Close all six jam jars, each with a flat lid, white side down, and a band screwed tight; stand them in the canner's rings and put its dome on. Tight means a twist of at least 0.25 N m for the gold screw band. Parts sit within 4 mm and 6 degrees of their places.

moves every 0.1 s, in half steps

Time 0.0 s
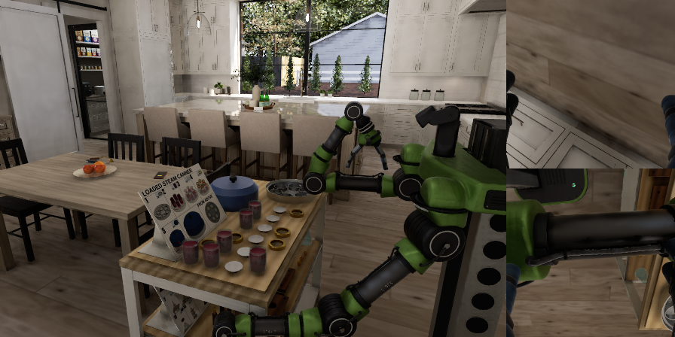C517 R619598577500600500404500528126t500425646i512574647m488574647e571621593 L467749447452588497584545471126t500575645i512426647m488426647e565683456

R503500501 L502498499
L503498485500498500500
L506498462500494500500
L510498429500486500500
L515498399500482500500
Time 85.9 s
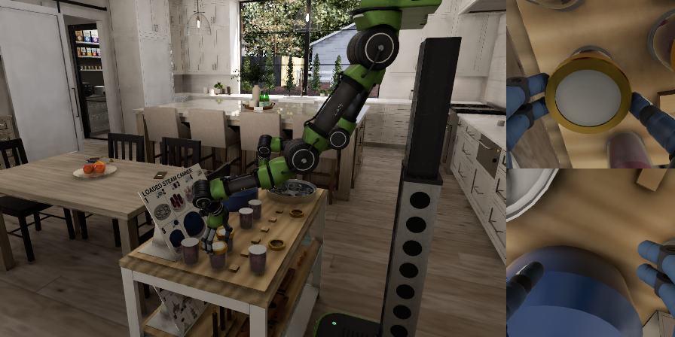C517 R514646654500600498509498400084t500449645i512550647m488550647e598576615 L468657514498600498561503579064t500539644i512458646m488459646e539569503

hold
hold
L506514500t500478496i500520498m500519498
L504508500t500492499i500507500m500507500
L504504500t500501500i500499500m500499500
R501498497 L503498501t500502500i500498500m500498500
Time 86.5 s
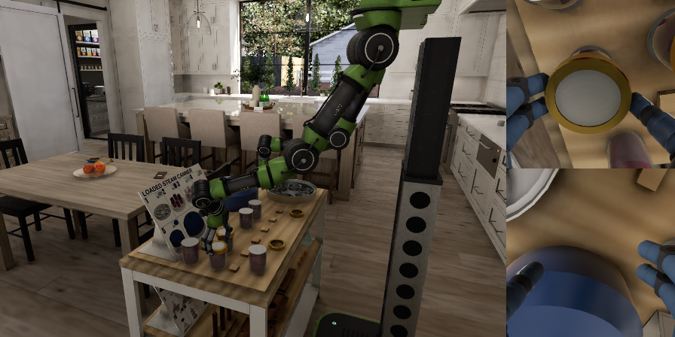C517 R514646654500600498509498400084t500449645i512550647m488550647e598576615 L468657514498600498562502579066t500540644i512456646m488458646e539569503

R513500490500496500500 L502478499t500503500i500497500m500497500
R530500479500488500500 L505456502500500500500t500504500i500497500m500497500
R551502466498480501500 L528438515500496500500t500511500i500492500m500492500
R567502458499472503500 L558434533500488500500t500510501i500495500m500494500
R579504449501468502500 L593448553500466500500t500506501i500498500
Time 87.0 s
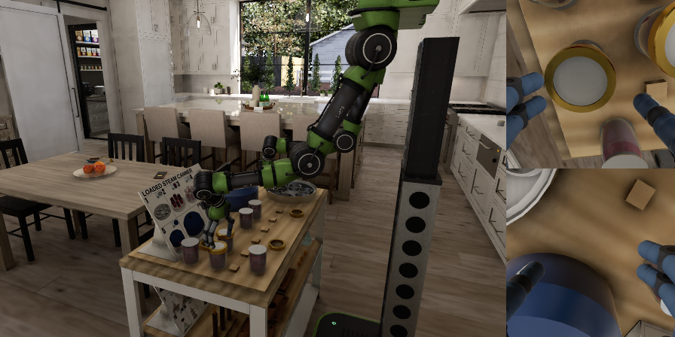C517 R521646649500600498519498402084t500449645i512550647m488550647e608580612 L472649517499600499560502580083t500550644i512450646m488451646e547573504

R585506444500464500500 L616470568500442500500
R586508442500464500500 L628488578499428498500m500500501
R586508442500464500500 L632496581500422500500
R586508440500462500500 L632498581500424500500
R586506440498462501500 L633502578502426499500
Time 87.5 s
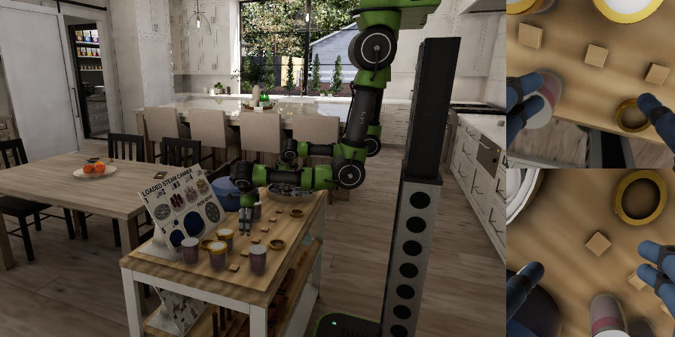C517 R539648636501600499545499411084t500449645i512550647m488550647e632582606 L498645533500600497514503599085t500551645i512450646m488450647e582582505

R581506444497462499500 L630506577503430501500
R572506449497464499500 L624512573503434501500
R557504460500468500500 L601518559503442501500
R542504470500476500500 L573524542503452501500
R524502484500486500500 L539518523503468501500
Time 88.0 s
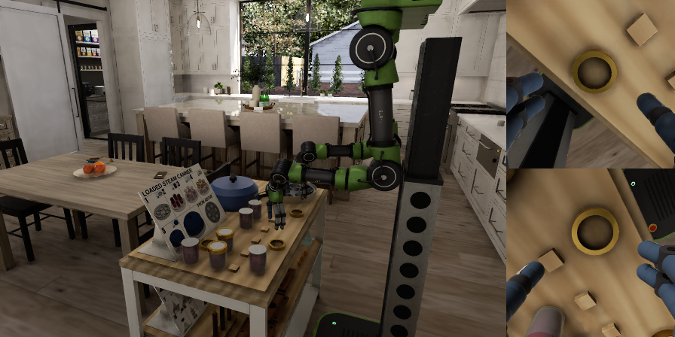C517 R554649625501600499567498426084t500449645i512550647m488550647e650580604 L523648547501600497466503594084t500551645i512450646m488450647e606580496

L516510509
hold
hold
hold
R502524499 L502526499
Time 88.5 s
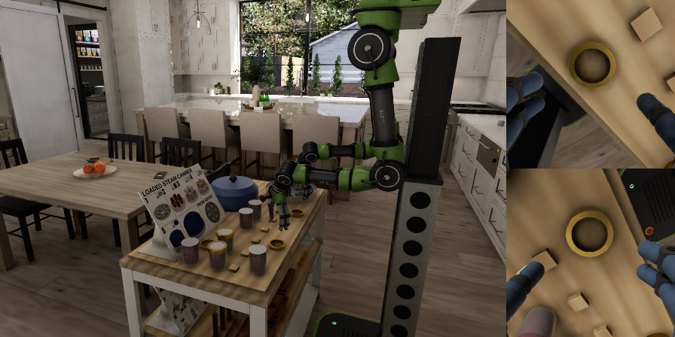C517 R555649625502600499569498427084t500449645i512550647m488550647e651580604 L525649548501600498460502592084t500551645i512450646m488450647e607580494

R501554497 L502554499
R501588497 L500588500
R501608497 L500608500
R502602499 L500602500
R502580499 L501580497
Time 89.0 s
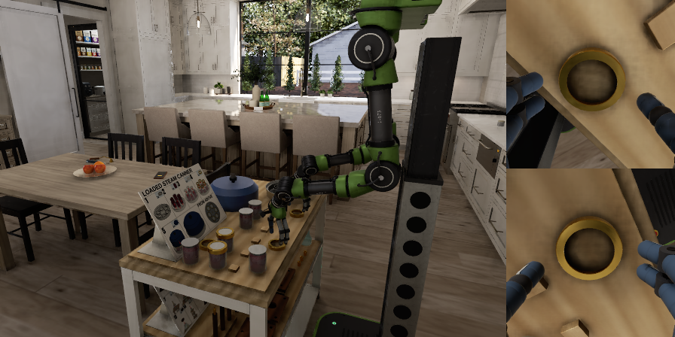C517 R555665624502600499568498427084t500449645i512550647m488550647e646581605 L525665548501600498460502592084t500551645i512450646m488450647e603581496

R502546499 L501546497
L504520499500500500500
hold
hold
hold
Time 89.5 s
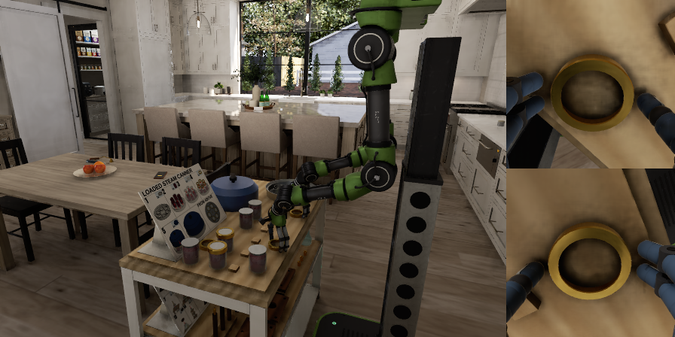C517 R555673624502600498569498427084t500449645i512550647m488550647e644581605 L525673548501600498460502592084t500551645i512450646m488450647e601581497

Rt500505500i500497500m500496500 Lt500495500i500505500m500503499
Rt500513500i500489500m500488500 Lt500487500i500513500m500511499
Ri500489500 Lm500512500
Rt500512500i500489500m500488500 Lt500488500i500513500m500513500
Rt500501500i500500499m500500499 Lt500496500i500503500m500503500
